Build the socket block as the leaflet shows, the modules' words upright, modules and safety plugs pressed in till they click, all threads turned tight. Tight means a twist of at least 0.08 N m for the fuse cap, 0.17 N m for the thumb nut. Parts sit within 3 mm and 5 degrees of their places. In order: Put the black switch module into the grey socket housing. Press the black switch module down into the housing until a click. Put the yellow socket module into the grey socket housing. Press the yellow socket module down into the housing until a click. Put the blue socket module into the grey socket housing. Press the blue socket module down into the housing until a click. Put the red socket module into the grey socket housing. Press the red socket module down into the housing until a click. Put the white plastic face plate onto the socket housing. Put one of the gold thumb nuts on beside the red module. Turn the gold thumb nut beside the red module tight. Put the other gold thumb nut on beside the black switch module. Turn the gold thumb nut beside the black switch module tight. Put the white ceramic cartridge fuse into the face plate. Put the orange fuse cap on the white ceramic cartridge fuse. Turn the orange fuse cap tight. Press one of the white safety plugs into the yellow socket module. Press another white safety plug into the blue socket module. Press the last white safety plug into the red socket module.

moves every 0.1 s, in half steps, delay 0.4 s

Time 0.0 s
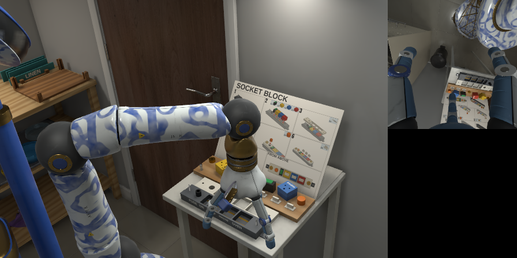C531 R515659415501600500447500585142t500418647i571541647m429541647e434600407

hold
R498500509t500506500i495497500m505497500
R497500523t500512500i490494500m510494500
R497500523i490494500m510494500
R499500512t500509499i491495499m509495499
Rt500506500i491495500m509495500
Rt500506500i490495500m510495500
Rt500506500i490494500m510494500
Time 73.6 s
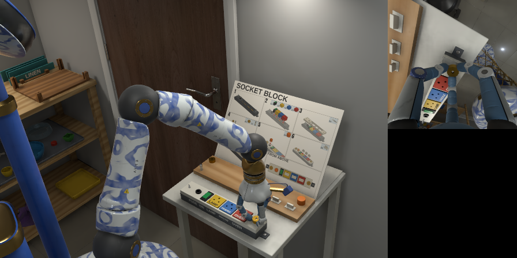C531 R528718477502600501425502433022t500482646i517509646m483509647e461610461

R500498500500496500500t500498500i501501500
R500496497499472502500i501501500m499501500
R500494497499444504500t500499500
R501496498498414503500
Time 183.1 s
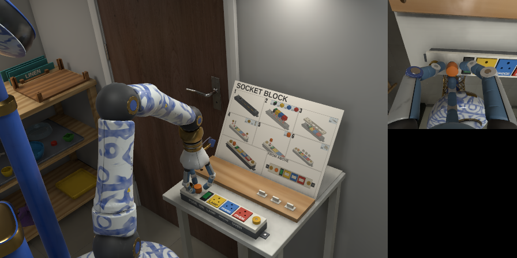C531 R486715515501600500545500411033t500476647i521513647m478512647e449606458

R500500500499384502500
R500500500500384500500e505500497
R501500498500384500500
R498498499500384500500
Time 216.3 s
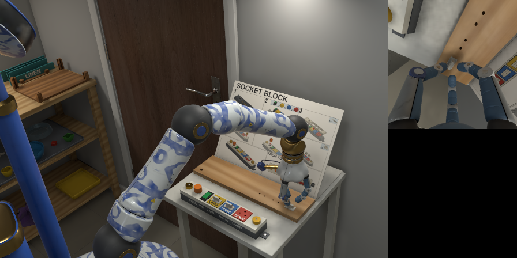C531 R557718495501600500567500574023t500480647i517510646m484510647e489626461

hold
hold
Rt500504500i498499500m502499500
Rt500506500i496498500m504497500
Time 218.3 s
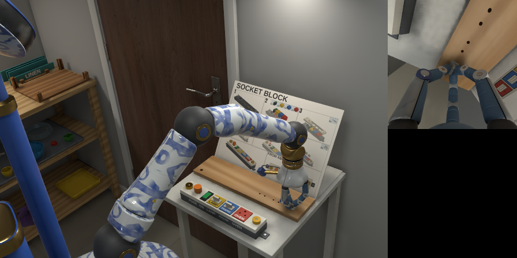C531 R557723495501600500567500574004t500489647i507506645m494506645e491628462

R500484500
R497480498i494494496m507493495
R481474495
R460472489
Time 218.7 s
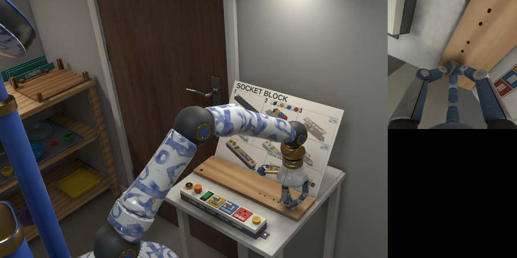C531 R557722495501600500567500574003t500489647i507506645m494506645e490628462

R431474481499500502500
R407476475498500503500
R393478471496500505500
R391480473
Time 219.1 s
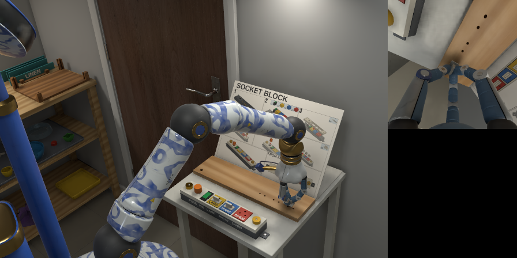C531 R555718495501600500567500574003t500489647i507506645m494506645e488625461

R405486476496500505500
R422490479
R446496485
R466500491
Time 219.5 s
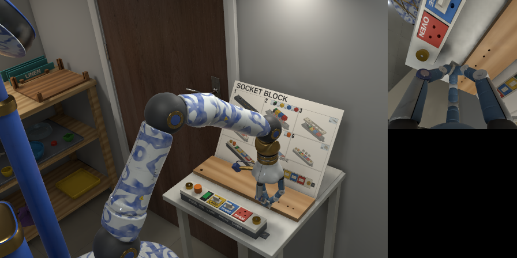C531 R535713489499600499567501574003t500489647i507506645m494506645e476614455

R482504496
R494504498
R498504499
hold
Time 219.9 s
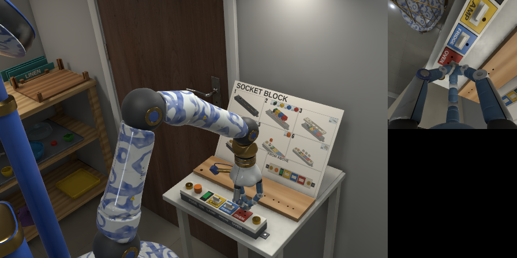C531 R521712486498600498567503574003t500489647i507506645m494506645e465607449

hold
R500500500
hold
hold
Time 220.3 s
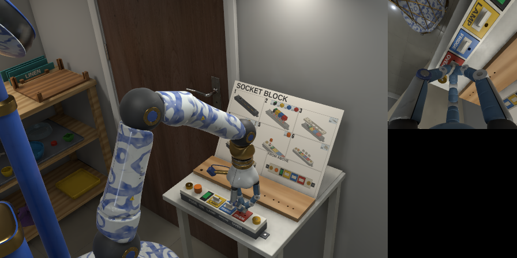C531 R519712485498600497567503574003t500489647i507506645m494506645e464606449

R501504498498500503500
R501508498495500506500
R503512500
R502514501
R500510500
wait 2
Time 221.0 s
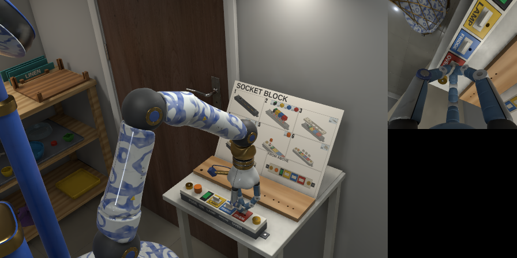C531 R519713485495600496567506574003t500489647i507506645m494506645e465607450

hold
R500504500
R500510500
R500516500
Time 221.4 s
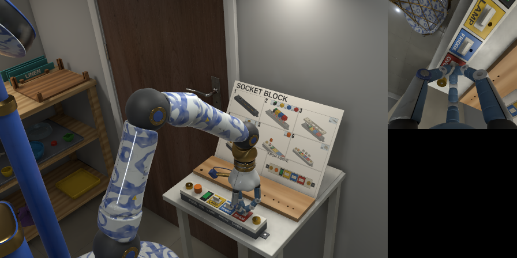C531 R520716485495600495567507574003t500489647i507506645m494506645e467608451

R500518500
R500522500
R500528500
R500528500
hold
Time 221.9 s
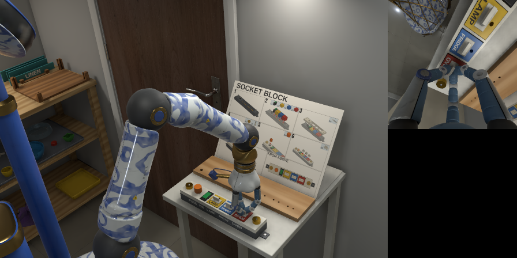C531 R520717485495600495567507574003t500489647i507506644m494506645e467608451

hold
R500516500t500505498i497497499m503497499
R498506499t500499500i500500501m500500501
R498498499i501500500m499500500
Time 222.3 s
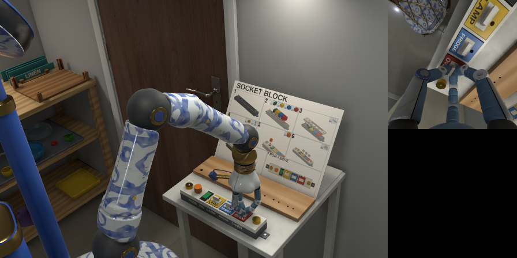C531 R520717485495600495567506574003t500489646i507506644m494506644e468609452

R500490500t500498500i502501500m498501500
R500484500t500498499i502501499m498501499
R500476497t500498500i503501500m498501500
R497468488t500495500i506502501m493502501
R494458475501500498500i506502502m494502502
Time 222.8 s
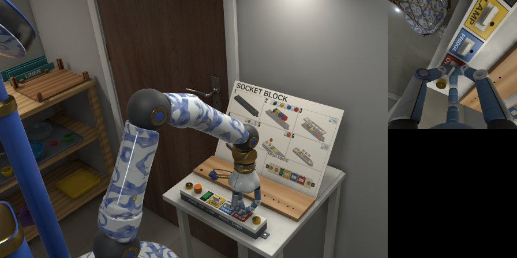C531 R520717485495600495567507574005t500487647i507507645m494507645e467609451

R486448453502500497500t500491500i510504502m489504502
R481438437504500495500t500488500i513506501m487506501
R479436427504500495500t500484500i516509501m484508501
R479438427504500495500t500482500i517510501m483509501
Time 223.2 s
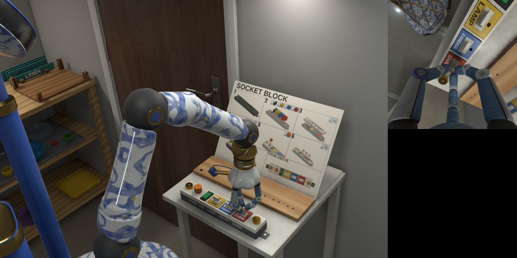C531 R519712484495600495567507574011t500485646i511508644m491508644e465607449

R484448436504500495500t500485500i514508501m485508501
R486460450t500491500i509505500
R490476467m495503500
R495488478
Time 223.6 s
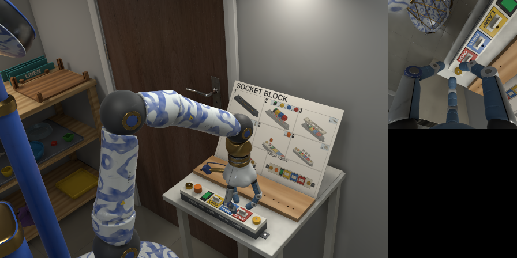C531 R516700472498600498567502574038t500472647i523514646m477513646e454601437

R499496489
R499502494
R500504500
hold
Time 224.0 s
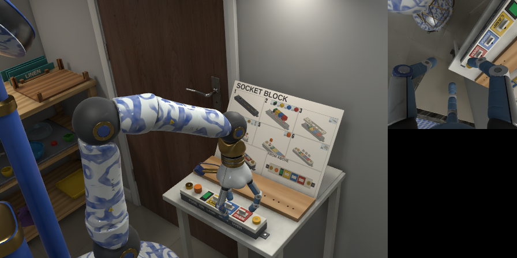C531 R513692461501600500567499574069t500457647i536521647m464521647e445600428

hold
hold
hold
hold
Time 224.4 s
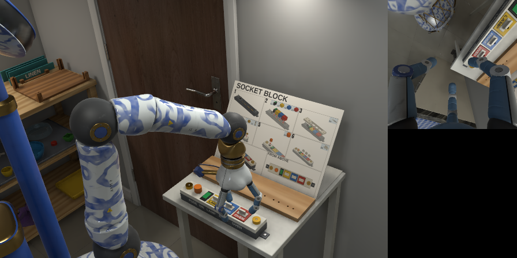C531 R512692460500600500567500574070t500457647i537522647m463521647e444599427

hold
hold
hold
hold
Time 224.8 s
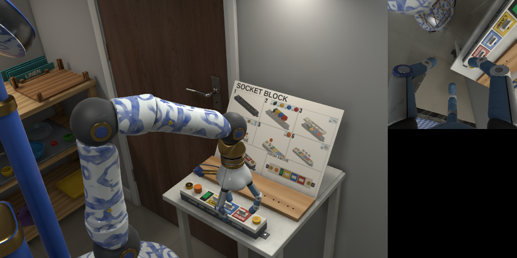C531 R512692460500600500567500574070t500457647i537522647m463521647e444599427

hold
hold
hold
hold
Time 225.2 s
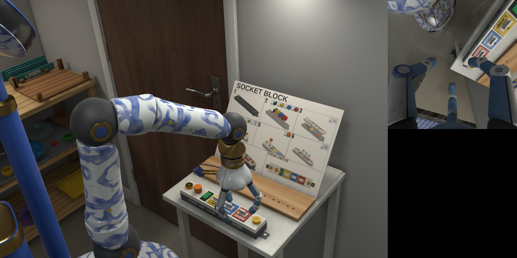C531 R512692460500600500567500574070t500457647i537522647m463521647e444599427

done
